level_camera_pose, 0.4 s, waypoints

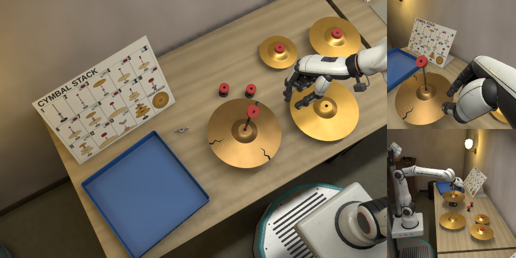R 309 1064 497, -29 89 -34, -78 -2 63, 5, tips 21 47 177, 22 85 178, 8 62 106, -14 57 93, -30 55 85. Camera 1335, 0 94 35, 100 0 0
R577766374471589466422498563005t500500500i500500500m500500500r500500500l500500500

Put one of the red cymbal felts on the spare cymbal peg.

R568754370477596485407483533034t500480500i499520499
